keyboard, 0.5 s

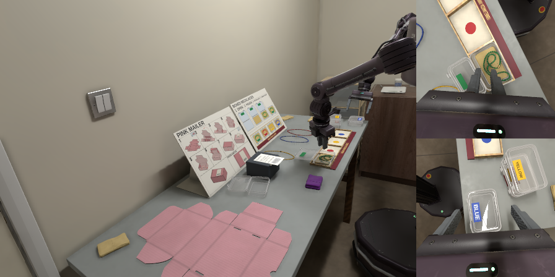R 880 522 1561, -39 86 -33, -77 -10 64, 102. L 476 517 1099, 19 95 24, 32 17 -93, 19. Base. Camera 605, -4 36 93, 99 11 0

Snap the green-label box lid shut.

L> a46 r9 w8 i13 e4 j7 z40
